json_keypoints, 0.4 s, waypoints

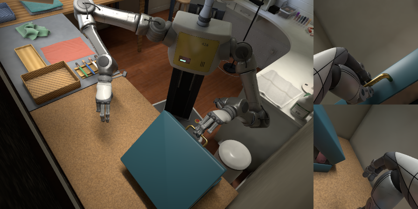R 595 -323 184, 25 7 -97, 93 24 26, 69, tips 12 8 134, 26 94 136, 7 94 135, -11 43 72. L 632 94 285, 66 -47 -58, -47 34 -81, 0, tips 17 -39 134, 25 -56 135, 7 -56 134, -11 -47 60. Base. Camera 1165 -20 1016, -64 -9 -76, -26 96 11
{"right": {"points": [564.9, -330.5, 300.2, 553.4, -333.5, 172.7, 637.0, -311.8, 196.0], "thumb": [11.6, 8.1, 134.1], "index": [25.9, 93.6, 135.6], "middle": [7.1, 93.8, 135.2], "ring": [-10.5, 43.1, 71.6]}, "left": {"points": [552.5, 150.8, 354.7, 627.4, 97.7, 276.8, 637.1, 90.9, 293.5], "thumb": [16.7, -39.2, 133.7], "index": [25.2, -55.7, 135.3], "middle": [6.8, -56.0, 134.5], "ring": [-10.8, -47.0, 60.2]}, "base": [0.0, 0.0, 0.000]}

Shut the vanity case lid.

{"right": {"points": [564.6, -330.3, 300.5, 553.0, -333.4, 173.0, 636.8, -311.8, 196.3], "thumb": [11.4, 8.0, 134.1], "index": [25.9, 93.8, 135.6], "middle": [7.0, 93.9, 135.2], "ring": [-10.6, 43.3, 71.0]}, "left": {"points": [493.6, 191.6, 251.8, 577.8, 132.2, 189.5, 585.1, 127.1, 207.5], "thumb": [14.2, -54.1, 127.7], "index": [23.8, -49.2, 132.6], "middle": [6.3, -50.8, 131.8], "ring": [-10.7, -46.3, 60.3]}}
